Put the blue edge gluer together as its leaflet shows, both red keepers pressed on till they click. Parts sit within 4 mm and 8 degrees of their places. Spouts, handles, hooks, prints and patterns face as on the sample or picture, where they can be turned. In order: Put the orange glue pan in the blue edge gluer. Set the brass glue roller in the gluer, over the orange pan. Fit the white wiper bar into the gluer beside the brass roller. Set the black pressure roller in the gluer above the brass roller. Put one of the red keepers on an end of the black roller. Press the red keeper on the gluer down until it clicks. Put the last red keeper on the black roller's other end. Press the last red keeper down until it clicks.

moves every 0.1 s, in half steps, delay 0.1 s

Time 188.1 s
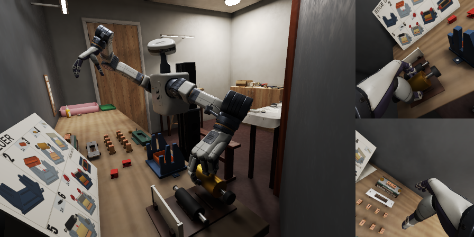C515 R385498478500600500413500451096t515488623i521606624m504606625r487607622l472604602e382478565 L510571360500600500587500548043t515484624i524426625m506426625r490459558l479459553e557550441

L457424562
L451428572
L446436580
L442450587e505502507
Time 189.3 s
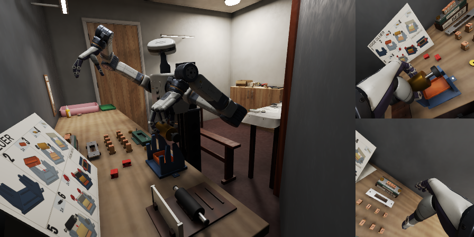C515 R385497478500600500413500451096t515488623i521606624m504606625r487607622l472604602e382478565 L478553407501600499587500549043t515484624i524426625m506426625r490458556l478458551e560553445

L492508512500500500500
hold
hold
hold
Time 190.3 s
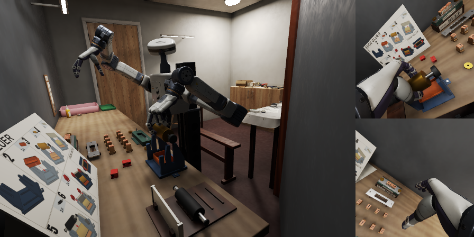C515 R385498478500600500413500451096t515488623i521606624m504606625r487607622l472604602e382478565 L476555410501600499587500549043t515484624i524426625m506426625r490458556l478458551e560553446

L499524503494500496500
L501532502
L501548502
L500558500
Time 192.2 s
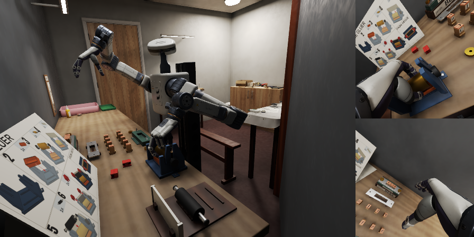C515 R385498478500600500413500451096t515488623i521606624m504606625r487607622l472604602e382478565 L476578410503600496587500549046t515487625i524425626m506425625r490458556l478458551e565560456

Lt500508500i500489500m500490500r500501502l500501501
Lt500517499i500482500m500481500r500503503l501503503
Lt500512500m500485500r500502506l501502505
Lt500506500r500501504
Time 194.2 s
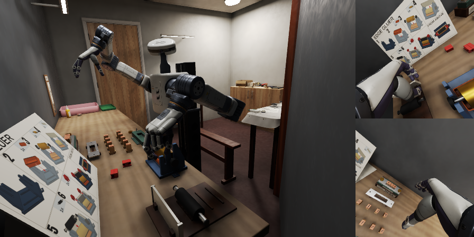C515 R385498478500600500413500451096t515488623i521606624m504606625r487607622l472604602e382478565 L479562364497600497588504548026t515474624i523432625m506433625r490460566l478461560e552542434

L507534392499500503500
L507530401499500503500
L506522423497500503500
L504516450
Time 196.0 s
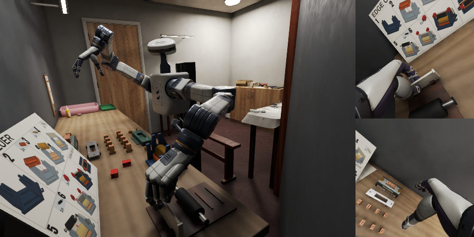C515 R385498478500600500413500451096t515488623i521606624m504606625r487607622l472604602e382478565 L481579341494600496587507549009t516467624i524442625m506443625r490460566l478461560e542530425

Lt500502500i500505500m500505500
Lt501496499i500502499m500502499
Lt501488496i499505497m500505496r500499498l501500498
Lt502480493i498508496m499508495r500500497
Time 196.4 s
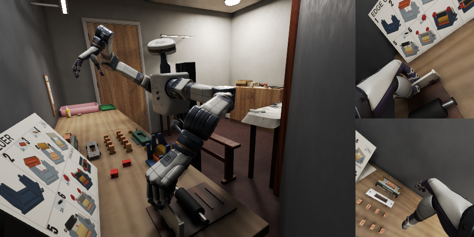C515 R385498478500600500413500451096t515488623i521606624m504606625r487607622l472604602e382478565 L481580341494600496587507549003t515465624i524447625m506447625r490460566l478461560e542530425

Lt502481493i498509496m499509495r500500497l501499497
Lr500500497
Li497510496r500500497l501500498
L500496500r500500497l500500498
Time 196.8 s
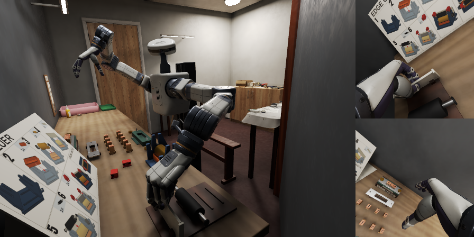C515 R385498478500600500413500451096t515488623i521606624m504606625r487607622l472604602e382478565 L481580341494600496587507549001t515463623i524447625m506447625r490460562l479460556e542530425

L500488500r500500497l500500498
L500476500
L498460501r500499497l500499498
L498448505
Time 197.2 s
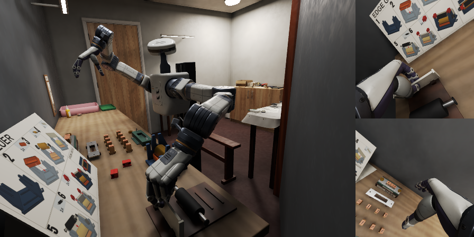C515 R385498478500600500413500451096t515488623i521606624m504606625r487607622l472604602e382478565 L481577341494600496587507549001t515463623i523447625m506447625r490460559l479460554e542530425

L497440514
L495442533502500499500r500499499l500499498e515514509
L489452555e524524516
L485460576503500497500
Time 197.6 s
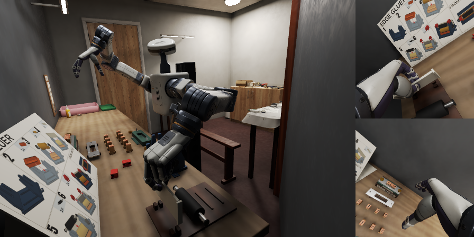C515 R385498478500600500413500451096t515488623i521606624m504606625r487607622l472604602e382478565 L481566344494600496587507549001t515463623i523447625m506447625r490459557l478459552e543532426

L484466594t502482493r499499499
L480468605501500497500
L480472609501500497500
L479472607503500497500
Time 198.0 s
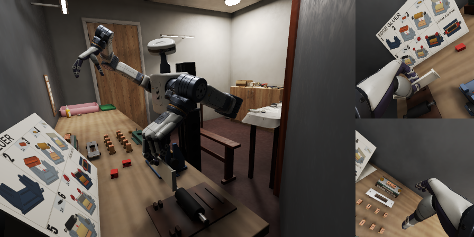C515 R385498478500600500413500451096t515488623i521606624m504606625r487607622l472604602e382478565 L477558365496600497587505549001t515463623i523447625m506447625r490458556l478458551e551543433

L478472610503500497500e518520521
L478472610503500497500e516512517
L479474612505500496500
L479478603
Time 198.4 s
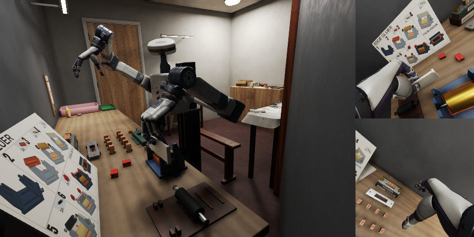C515 R385498478500600500413500451096t515488623i521606624m504606625r487607622l472604602e382478565 L474553384498600497587503550001t515463623i523447625m506447625r490458556l478458551e554546436

L480484594504502498500
L484492573504502498500
L489498551
L494500527
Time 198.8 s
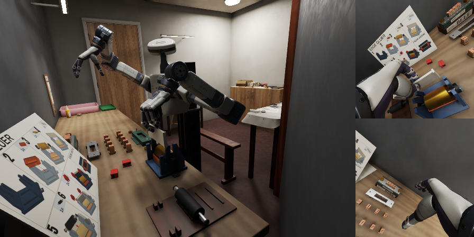C515 R385497478500600500413500451096t515488623i521606624m504606625r487607622l472604602e382478565 L470550403500600499587501550001t515463623i523447625m506447625r490458556l478458551e555548438

L499502512
L499500503
hold
hold
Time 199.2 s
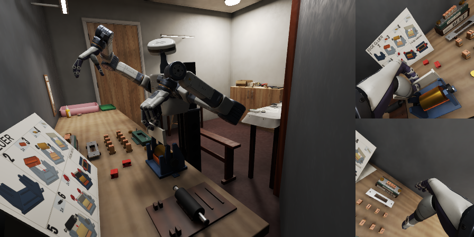C515 R385497478500600500413500451096t515488623i521606624m504606625r487607622l472604602e382478565 L470550406500600500587500549001t515463623i523447625m506447625r490458556l478458551e555548438

hold
L500500500
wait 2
L501508502498502501500
L503518501497502503500
L503532501
L502540499e516514521
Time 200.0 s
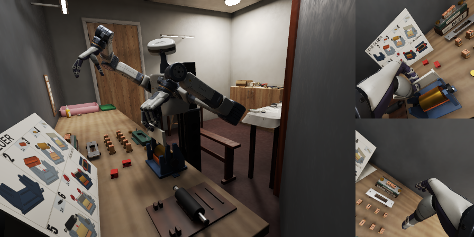C515 R385498478500600500413500451096t515488623i521606624m504606625r487607622l472604602e382478565 L470551406499600499587501549001t515463623i523447625m506447625r490458556l478458551e555550439

L500542500
L500538500
L500542500t501482493i498509496m500508496r500499500
L500546500
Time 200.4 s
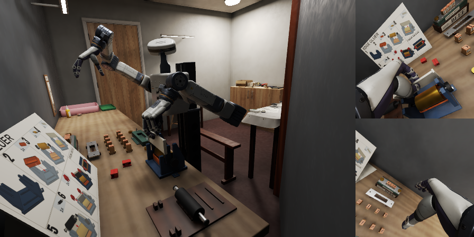C515 R385497478500600500413500451096t515488623i521606624m504606625r487607622l472604602e382478565 L470559406499600498587502549001t515463623i523447625m506447625r490458556l478458551e558553443

L500542500
L500530500
L500518500
L500510500
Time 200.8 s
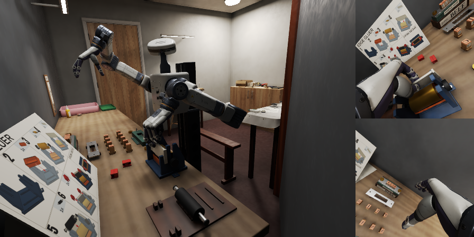C515 R385498478500600500413500451096t515488623i521606624m504606625r487607622l472604602e382478565 L470568406499600499587502549001t515463623i523447625m507447625r490457556l478458551e560556447

hold
L500502500
hold
L500502500500502500500
hold
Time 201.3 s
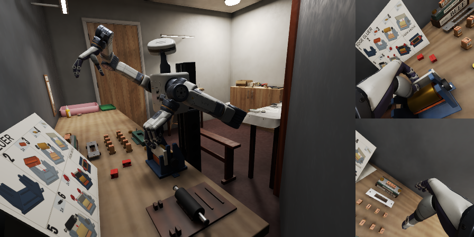C515 R385497478500600500413500451096t515488623i521606624m504606625r487607622l472604602e382478565 L470569406499600498587502549001t515463623i523447625m507447625r490457556l478458551e560556447

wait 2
L500498500t500491497i499504498m499504498
L500496500t500501500i500501500m500501500
Lt500502500i500498500m500498500
Lt500504500i500496500m500496500
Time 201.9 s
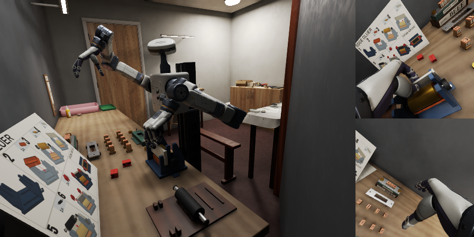C515 R385498478500600500413500451096t515488623i521606624m504606625r487607622l472604602e382478565 L470569406499600498588502548002t515464623i523446625m507447625r490457556l478458551e560556447

Lt500507500i500490500m500489500r500501502l500501501
Lr500500504l501503503
Lt500502500r500501504l501502505
Li501498500r500503504
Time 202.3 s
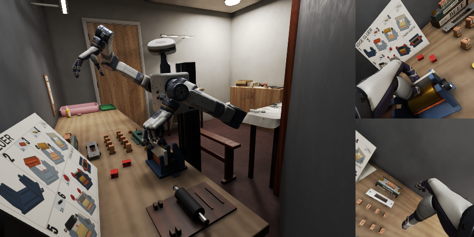C515 R385497478500600500413500451096t515488623i521606624m504606625r487607622l472604602e382478565 L470568406499600498588502548019t515471624i523437625m507436625r490458559l478461553e560556447

L500498500t500511501i501488500m499488500r500502504l500500502
L500492500t500519501i500481500m499482500r500501505l500500502
L501478497i500484500r500499503
L502460495r500500502l501500502
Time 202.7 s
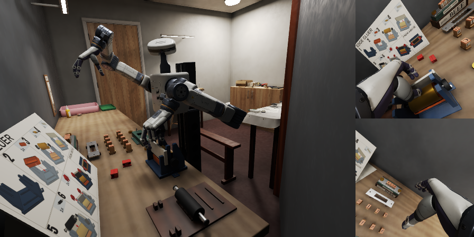C515 R385497478500600500413500451096t515488623i521606624m504606625r487607622l472604602e382478565 L470567406499600498588502548047t515484625i524422625m506422625r490460564l478461557e559556446

L509450481r500500501
L518452462l500500502
L531464436e492478482
L539482415l500500501e496480486
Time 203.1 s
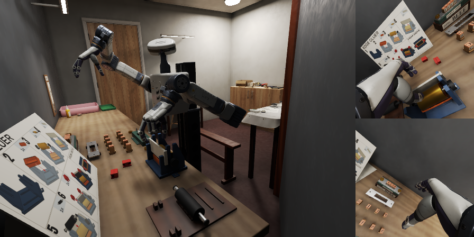C515 R385497478500600500413500451096t515488623i521606624m504606625r487607622l472604602e382478565 L472558401499600498588502548057t515490625i524418625m506418625r490460566l479461559e557552442

L545504404501498497500
L547520399
L545532399
L544542402
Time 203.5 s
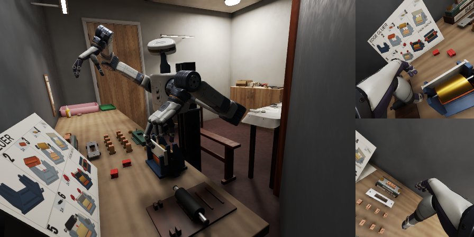C515 R385497478500600500413500451096t515488623i521606624m504606625r487607622l472604602e382478565 L480558384500600499587501548057t515490625i524418625m506417625r490460566l478461559e556550440

L545548404
L545550404499500498500e488478481
L543546409e485468476
L538542418
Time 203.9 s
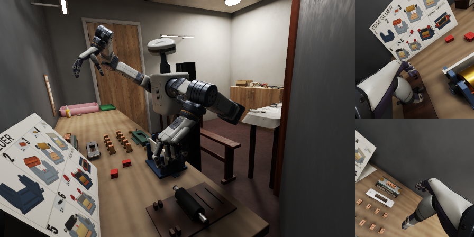C515 R385497478500600500413500451096t515488623i521606624m504606625r487607622l472604602e382478565 L490568362500600500588500548057t515490625i524418625m506417625r490460566l478461559e553545435

L529534437
L520522456500498500500
L511512475
hold
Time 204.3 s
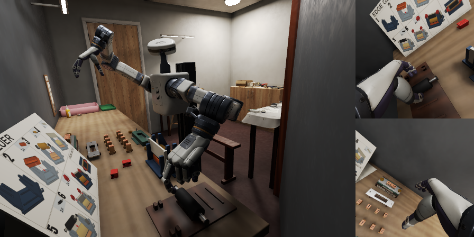C515 R385498478500600500413500451096t515488623i521606624m504606625r487607622l472604602e382478565 L496575350500600500587500549057t515490625i524418625m506417625r490460566l478461559e550542432

hold
hold
L500516500t500495500i500505500m500505500
L501532502499500498500
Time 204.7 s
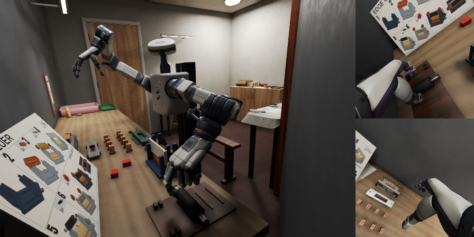C515 R385497478500600500413500451096t515488623i521606624m504606625r487607622l472604602e382478565 L496575349500600500587500549057t515490625i524418625m506417625r490460566l478461559e550542432

L501544502i500505500m500505500
L498544501t500496500i500505500m500505500
L498534501t500496500i500505500m500505500
L500522500t500496500i500505500m500505500
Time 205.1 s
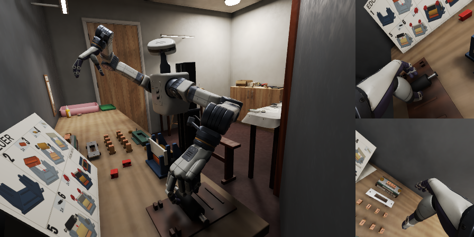C515 R385497478500600500413500451096t515488623i521606624m504606625r487607622l472604602e382478565 L496583349501600500587499549045t515485625i524424625m506424625r490460566l478461559e550544433

Lt500496500i500505500m500505500
L500504500t500495500i500505500m500505500
Lt500495500i500505500m500505500
Lt500495500i500499500m501500500
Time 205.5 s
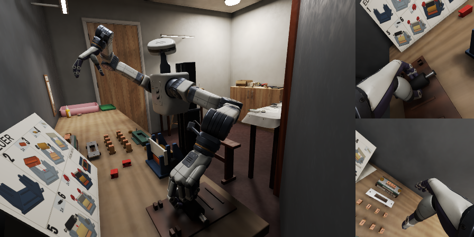C515 R385497478500600500413500451096t515488623i521606624m504606625r487607622l472604602e382478565 L496585349501600500587499549034t515479625i524430625m506430625r490460566l478461559e550544433

Lt501490498i499504499m500504498r500500499
Lt502480494i499510497m500509496r500500497l501500498
Lt503472491i498515496m499514495
Lr500500497l501499497
Lt502473491i498515496m499515495r500500497
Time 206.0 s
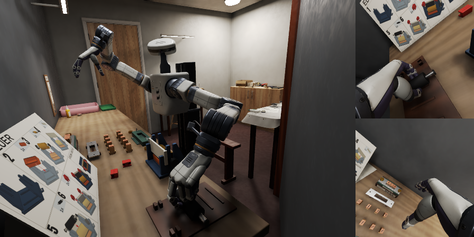C515 R385498478500600500413500451096t515488623i521606624m504606625r487607622l472604602e382478565 L496586349501600500587499549030t515476624i524431625m506431625r490460563l479461557e550544433

L500496500l501500498
L500490500m500514495r500500497l500500498
L500476500
L499460503499500503500r500499497l500500498
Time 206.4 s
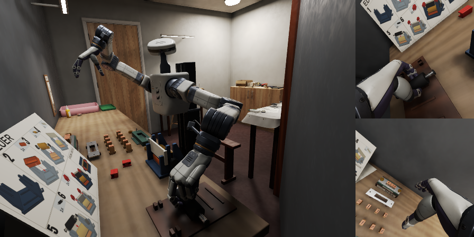C515 R385498478500600500413500451096t515488623i521606624m504606625r487607622l472604602e382478565 L496584349501600500587499549030t515476624i523431625m506431625r490460560l479460554e550544433

L496446515497500503500
L491436530495500509500r500499498l500499498e519510518
L489432549492500512500e525524528
L483432566492502517500
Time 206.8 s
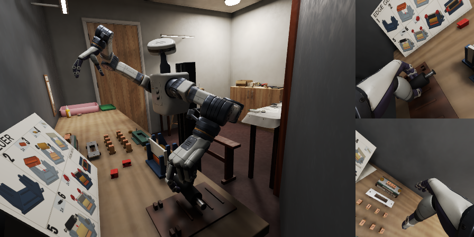C515 R385498478500600500413500451096t515488623i521606624m504606625r487607622l472604602e382478565 L495574353497600497587504549030t515476624i523431625m507431625r490459557l479460552e552545434

L479434577489500520500r499499499l500499499
L478434584489500525500
L478440588489500525500
L477450591489502525500e519552553
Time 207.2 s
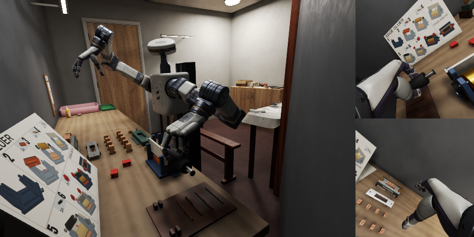C515 R385498478500600500413500451096t515488623i521606624m504606625r487607622l472604602e382478565 L490559371480597488585523548030t515476624i523432625m507431625r490458556l478458551e558558446

L474462594487502525500e516558561
L473476597486502528500e511566570
L472490602487502530500
L473500603487502530500
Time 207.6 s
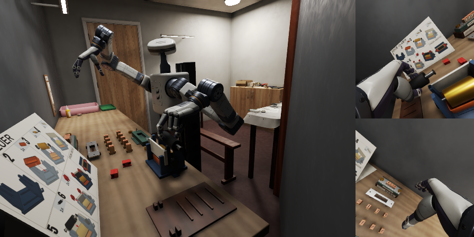C515 R385498478500600500413500451096t515488623i521606624m504606625r487607622l472604602e382478565 L484553390462590479579543544030t515477624i523432625m507432625r490458556l478458551e560571460

L473508597488502527500
L475514587489502525500
L479514568491502519500
L487514545495500513500
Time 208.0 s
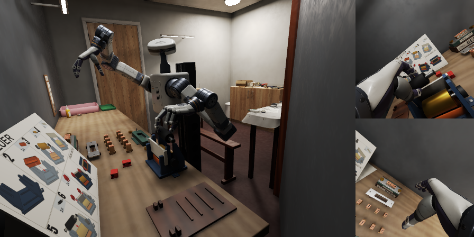C515 R385497478500600500413500451096t515488623i521606624m504606625r487607622l472604602e382478565 L479555406449581473571558539030t515477624i523432625m507432625r490458556l478458551e558583474

L494510522
L497506508499502503500
hold
L500498500
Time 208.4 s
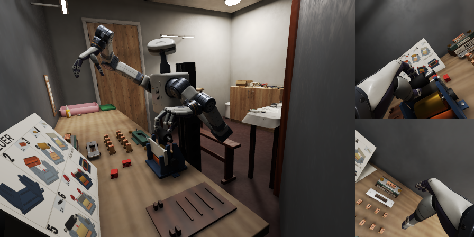C515 R385498478500600500413500451096t515488623i521606624m504606625r487607622l472604602e382478565 L477557411445578471569562538030t515477624i523432625m507432625r490458556l478458551e555588482

hold
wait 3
L500506500498496496500
L500512500496494495500
L501518502
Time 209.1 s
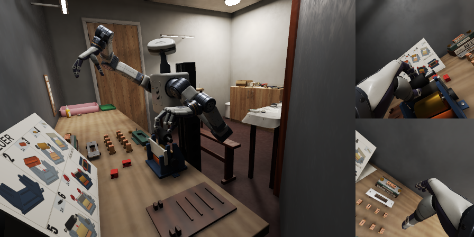C515 R385498478500600500413500451096t515488623i521606624m504606625r487607622l472604602e382478565 L477557411447579470569561539030t515477624i523432625m507432625r490458556l478458551e555588483

L501524502
L502532499
L500536500
L500532500
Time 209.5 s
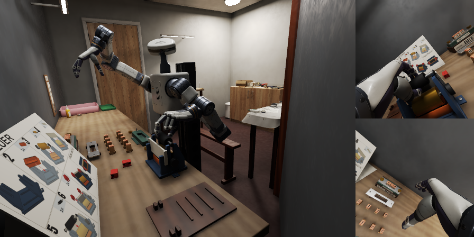C515 R385498478500600500413500451096t515488623i521606624m504606625r487607622l472604602e382478565 L478563410447579469569561539030t516477624i523432625m507432625r490458556l478458551e553591488

L500526500
L502516499
L501508502
hold
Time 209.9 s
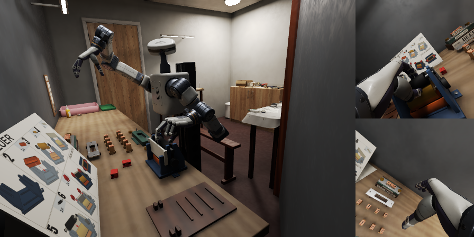C515 R385498478500600500413500451096t515488623i521606624m504606625r487607622l472604602e382478565 L478568410447579468569561539030t516477624i523432625m507432625r490458556l478458551e552592491

hold
L500500500
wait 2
Lt501486497i500507499m499507498
Lt501500500i500501500m500501500
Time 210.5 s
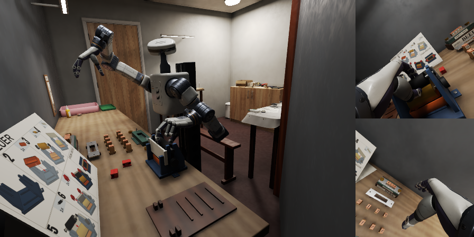C515 R385498478500600500413500451096t515488623i521606624m504606625r487607622l472604602e382478565 L478568411447579468569561539030t515477624i523432625m507432625r490458556l478458551e552592491

L503498501t500502500i500498500m500498500
L503496503t500504500i499496500m500496500
L510486507t500507500i500492500m500492500r500501502l500501501
L517472510t500505500m500493500r501503503l500502504
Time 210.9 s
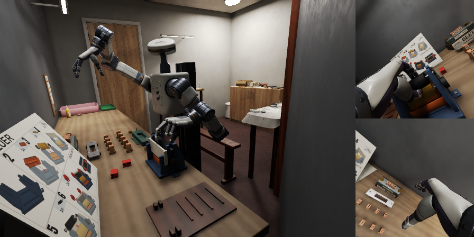C515 R385498478500600500413500451096t515488623i521606624m504606625r487607622l472604602e382478565 L478567411447579469569561539040t515482624i523427626m506427625r490458557l478459551e553591491

L519458509i500496500m500496500r500501506l500501503
L515448509r500500504l501501505
L510442507r500501503
L507442506t500499500r500500502l501501504
